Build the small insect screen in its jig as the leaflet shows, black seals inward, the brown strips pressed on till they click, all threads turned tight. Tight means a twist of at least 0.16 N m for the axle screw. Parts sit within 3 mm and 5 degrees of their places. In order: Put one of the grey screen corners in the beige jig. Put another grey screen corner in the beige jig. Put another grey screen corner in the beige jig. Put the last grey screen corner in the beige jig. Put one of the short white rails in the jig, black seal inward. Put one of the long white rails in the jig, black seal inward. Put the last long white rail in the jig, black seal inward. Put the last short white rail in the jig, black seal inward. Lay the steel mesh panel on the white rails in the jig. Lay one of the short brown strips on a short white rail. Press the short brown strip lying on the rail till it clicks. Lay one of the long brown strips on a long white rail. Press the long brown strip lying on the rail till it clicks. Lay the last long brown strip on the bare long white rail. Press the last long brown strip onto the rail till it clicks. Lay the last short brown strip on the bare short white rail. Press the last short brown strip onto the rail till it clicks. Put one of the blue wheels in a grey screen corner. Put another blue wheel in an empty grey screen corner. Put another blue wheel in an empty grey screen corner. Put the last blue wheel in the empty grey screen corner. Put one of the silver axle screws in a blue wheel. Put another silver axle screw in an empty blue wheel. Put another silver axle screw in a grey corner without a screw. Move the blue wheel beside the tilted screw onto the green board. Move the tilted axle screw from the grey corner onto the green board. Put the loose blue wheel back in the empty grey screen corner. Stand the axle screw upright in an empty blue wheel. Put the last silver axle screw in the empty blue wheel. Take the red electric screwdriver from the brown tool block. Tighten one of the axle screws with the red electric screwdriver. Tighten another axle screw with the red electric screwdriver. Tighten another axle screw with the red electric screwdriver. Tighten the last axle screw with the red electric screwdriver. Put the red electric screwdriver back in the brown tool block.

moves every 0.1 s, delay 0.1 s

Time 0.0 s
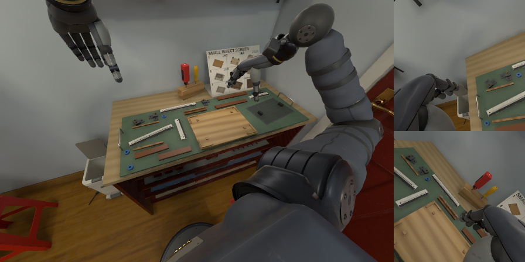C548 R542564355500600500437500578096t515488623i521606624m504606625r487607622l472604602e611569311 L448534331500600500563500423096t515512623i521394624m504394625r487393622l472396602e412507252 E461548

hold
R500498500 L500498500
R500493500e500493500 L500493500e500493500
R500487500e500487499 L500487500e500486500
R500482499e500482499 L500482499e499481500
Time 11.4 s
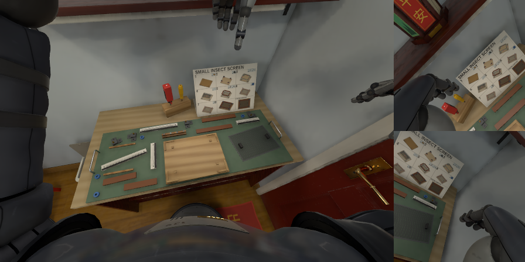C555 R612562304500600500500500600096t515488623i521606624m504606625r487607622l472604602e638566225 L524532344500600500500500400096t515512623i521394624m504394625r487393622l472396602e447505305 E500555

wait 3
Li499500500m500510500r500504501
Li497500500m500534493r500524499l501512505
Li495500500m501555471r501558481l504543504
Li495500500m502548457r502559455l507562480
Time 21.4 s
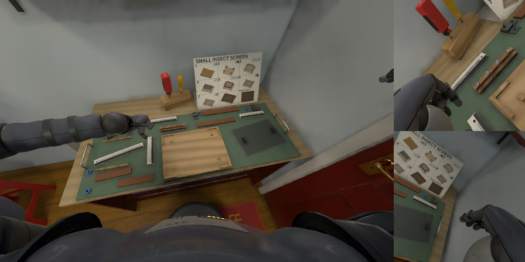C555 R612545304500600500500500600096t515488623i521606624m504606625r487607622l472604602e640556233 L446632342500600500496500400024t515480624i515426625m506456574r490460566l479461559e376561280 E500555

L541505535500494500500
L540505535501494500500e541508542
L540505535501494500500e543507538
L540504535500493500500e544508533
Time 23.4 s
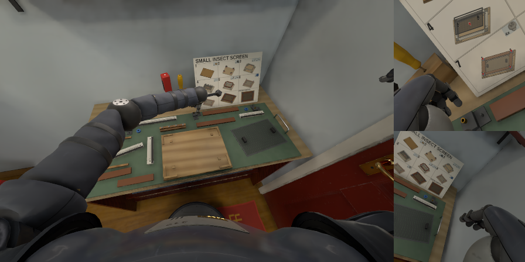C555 R612545304500600500500500600096t515488623i521606624m504606625r487607622l472604602e639556233 L500644390500600500527500404024t515480624i515426625m506456574r490460566l479461559e447574315 E500555

L499516501
L500517500
L500514500
L500510500
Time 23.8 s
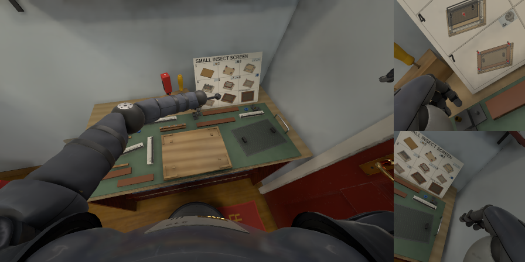C555 R612545304500600500500500600096t515488623i521606624m504606625r487607622l472604602e640556233 L500651390500600500527500404024t515480624i515426625m506456574r490460566l479461559e449578313 E500555

L500507500
L500504500
hold
hold
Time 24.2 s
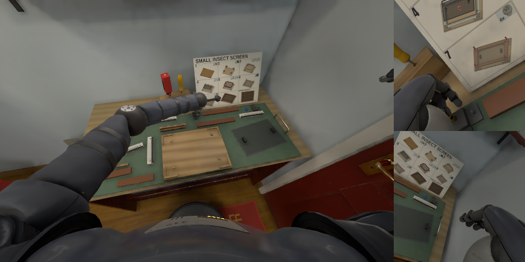C555 R612545304500600500500500600096t515488623i521606624m504606625r487607622l472604602e640556233 L500653390500600500527500404024t514480624i515426625m506456574r490460566l479461559e450579313 E500555

L499500500t501495500i500503500
L499499500t501494500i500504500
hold
L500499500t500495500i500504500
Lt500496500i500504500
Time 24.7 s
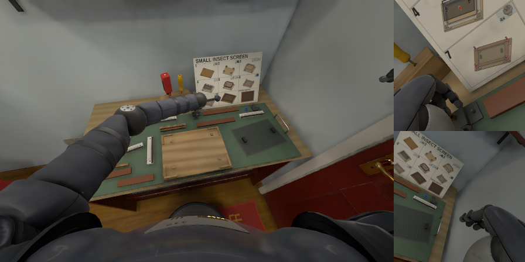C555 R612545304500600500500500600096t515488623i521606624m504606625r487607622l472604602e640556233 L500653390500600500527500404016t515474624i515430625m506456574r490460566l479461559e450579313 E500555

Lt500496500
Lt500498499i500502499
L500499500t500494498i500506498m500500498r500500498l500500499
L500492500t500490497i501510497m500500497r500500497l500500497
L499484499i501510498m500500497l501500497
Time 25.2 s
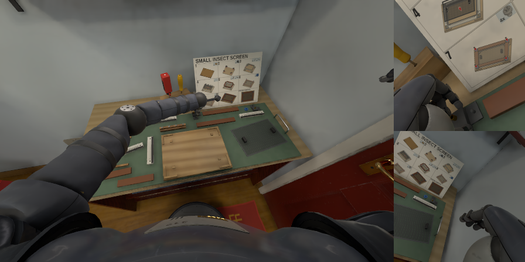C555 R612545304500600500500500600096t515488623i521606624m504606625r487607622l472604602e640556233 L500651390500600500527500404014t515472624i515432625m506456572r490460565l479461558e449578313 E500555

L496478495m500500497r500500497e484486505
L491475490499501499500t501490498m500500497r500500497l501499498
L481480479498501498500m500500497l500500498
L472488468498501497500m500500497r500500497l500500498
